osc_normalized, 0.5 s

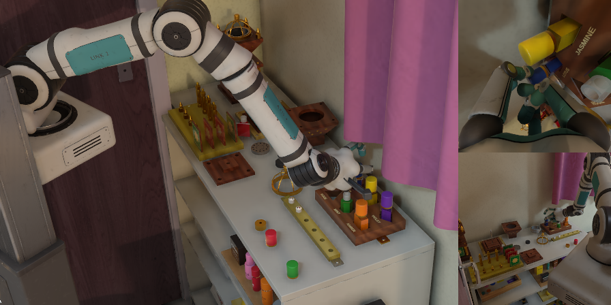R 598 -450 85, 85 9 -53, -26 93 -26, 20, tips 0 -16 146, -22 7 87, -9 -14 111, -11 18 150, -39 -13 146. Base. Camera -594 -1286 1115, 57 61 -55, 69 -72 -8

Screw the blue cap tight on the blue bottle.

[0.003, 0.010, 0.003, 0.004, 0.006, -0.344, 0.94, 0.000, 0.000, 0.000, 0.000, 0.000, 0.000, 0.000, 0.000, 0.000, 0.000, 0.000, 0.000, 0.000, 0.000, 0.000, 0.000, 0.000, 0.000]
